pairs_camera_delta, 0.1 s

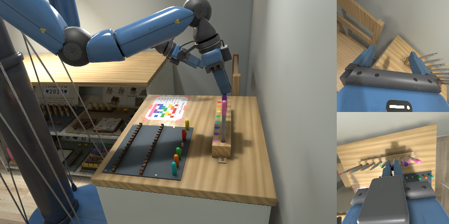R 165 -70 704, 41 83 37, -22 49 -85, 11. L 125 -199 1016, 88 42 22, 15 19 -97, 94. Base. Camera 1273, -9 -87 -48

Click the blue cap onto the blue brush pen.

R: position x=+1 y=+2 z=+1 grip=-11 | L: position x=+0 y=+0 z=+0 | base forward=+0 left=+0 turn_left=+0.0
